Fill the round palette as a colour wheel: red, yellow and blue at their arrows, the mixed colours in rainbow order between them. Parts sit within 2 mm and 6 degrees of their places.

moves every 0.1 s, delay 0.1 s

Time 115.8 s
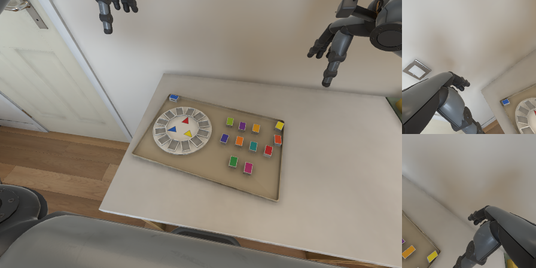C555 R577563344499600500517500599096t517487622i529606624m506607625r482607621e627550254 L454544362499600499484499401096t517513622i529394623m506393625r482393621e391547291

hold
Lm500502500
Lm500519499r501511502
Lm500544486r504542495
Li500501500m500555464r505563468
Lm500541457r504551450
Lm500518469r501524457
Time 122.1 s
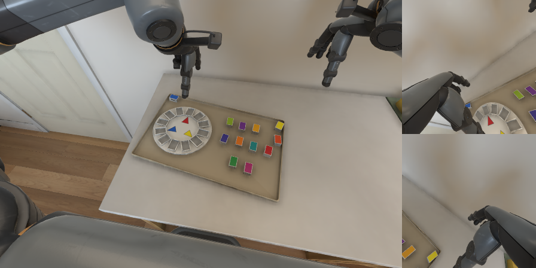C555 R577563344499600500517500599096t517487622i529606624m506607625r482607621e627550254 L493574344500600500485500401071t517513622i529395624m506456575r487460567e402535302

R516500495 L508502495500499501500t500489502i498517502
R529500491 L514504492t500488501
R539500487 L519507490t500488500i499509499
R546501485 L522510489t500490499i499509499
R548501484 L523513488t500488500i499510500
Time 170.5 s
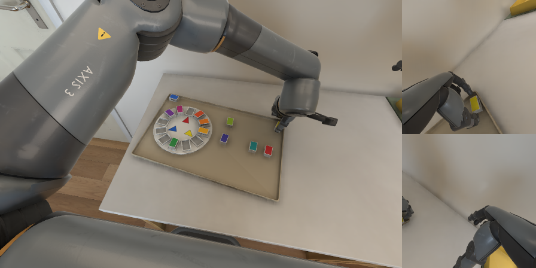C555 R625562329499600500517500599096t517487622i529606623m506607625r482607621e631551222 L568618340499600499462499407026t516483623i526424625m506456575r487460566e483524310

L499507498t501497500i500502500
Lt500495500i499505500
hold
Lt500496500i500505500
Lt500497500i499505500
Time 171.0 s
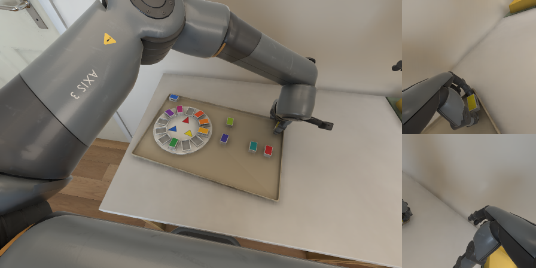C555 R625562329499600500517500599096t517487622i529606623m506607625r482607621e630551222 L568620340499600499462499407019t517478623i526429625m506456575r487460566e483525311

Lt500497500
Lt501498500i500502500
Lt501496499i500504499m500500497r500500497
L500499500
L500492500t500493499i499506499m500500497r500500497
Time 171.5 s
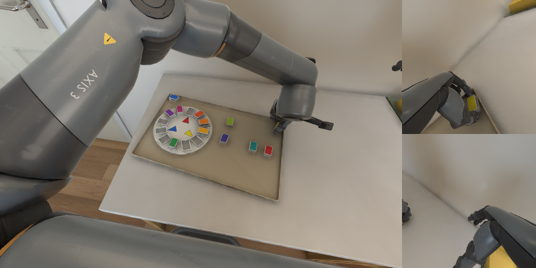C555 R625562329499600500517500599096t517487622i529606623m506607625r482607621e631551222 L568620340499600499462499407017t517477623i526431625m506456573r487460565e483525311

L498485499m500500497r500500497
L490481497500496500500m500500497r500500497
L480480496500490500500t501495499m500500497
L466486493500482500500
L453493489500475500500t502495499m500500498r500499499
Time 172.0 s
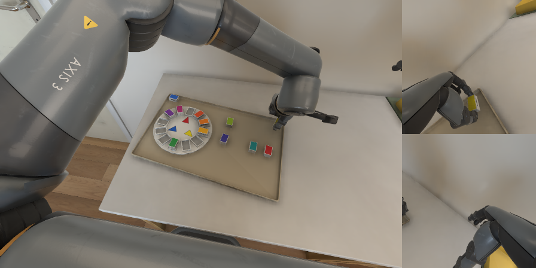C555 R625562329499600500517500599096t517487622i529606623m506607625r482607621e630551222 L562612339499600499472499404017t516477623i525431625m506456568r487460561e478516310

L445497488500472500500e484476495
L441500488500470500500e484479495
L440501487499469500500
L440501487499468501500
L439501488499468501500
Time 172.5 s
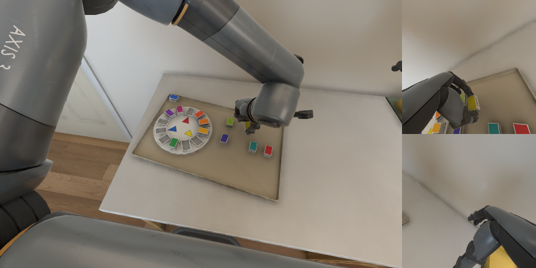C555 R625563329499600500517500599096t517487622i529606623m506607625r482607621e630551222 L531611332501600500526499404017t517477623i525431625m506456567r487459560e467506308

L440501488500469501500
L443502488500471501500
L448504489499473501500e480495500
L459506491499479501500
L473506494499486501500
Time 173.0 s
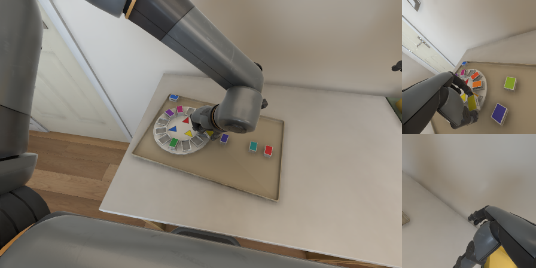C555 R625563329499600500517500599096t517487622i529606623m506607625r482607621e631551222 L501612325501600500572499431017t517477623i525431625m506456567r487459560e456503308

L486508497500492501500
L496509499
L500506500
L500502500
hold
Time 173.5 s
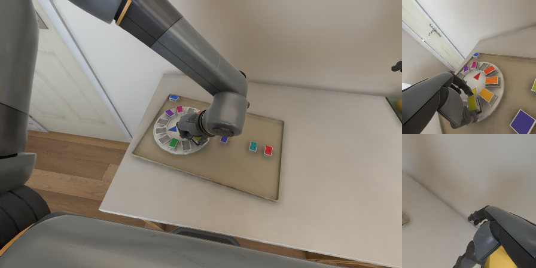C555 R625563329499600500517500599096t517487622i529606623m506607625r482607621e630551222 L496615324500600500578500438017t517477623i525431625m506456567r487459560e455504309

hold
L499501499499499500500
L499502498499498500500
L500503499500498500500
L500504500
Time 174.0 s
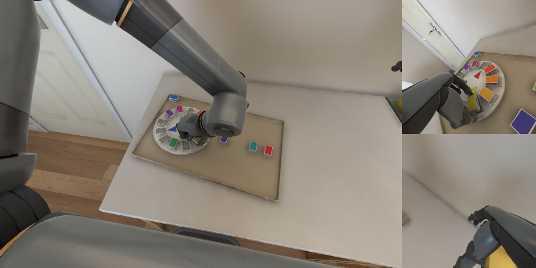C555 R625563329499600500517500599096t517487622i529606623m506607625r482607621e631551222 L496616323500600499580500439017t517477623i525431625m506456567r487459560e456505309

L500505500
L500505500t501496500i500505499
L500503500t500499500i500502500
Lt500501500i500499500
Lt500501500i500498500
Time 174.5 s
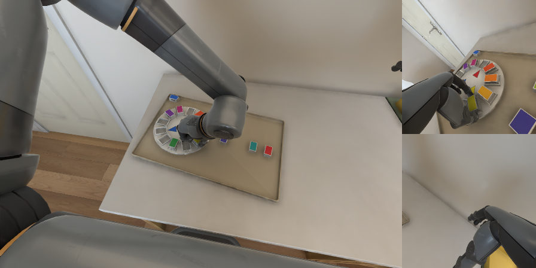C555 R625563329499600500517500599096t517487622i529606623m506607625r482607621e631551222 L496618324500600500580500440018t516478624i526431625m506456567r487459560e457506310

Lt500502500i500498500
Lt500502500i500497500
Lt501505500i501493500m500500501r500500501
Li501493500m500500504r500501504
Lt500502500m500500506r500501505
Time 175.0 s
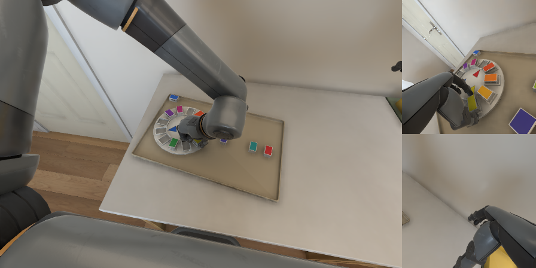C555 R625563329499600500517500599096t517487622i529606623m506607625r482607621e631551222 L496618323500600500580500440026t517482624i526424625m506456568r487459561e457506310

Li500500499m500500506r500501505
L500499500i500501500
L500491500i500501500m500500502
L501483499500501500500
L509482498500505500500i500501500
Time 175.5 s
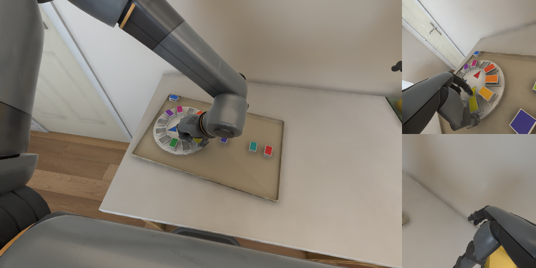C555 R625563329499600500517500599096t517487622i529606623m506607625r482607621e631551222 L496614323500600500579500439026t517483624i526424625m506456574r487460566e455504309

L519486497500511500500
L534491495500519500500
L546495493500526500500
L553498491500531500500
L556499491501533500500e529501493
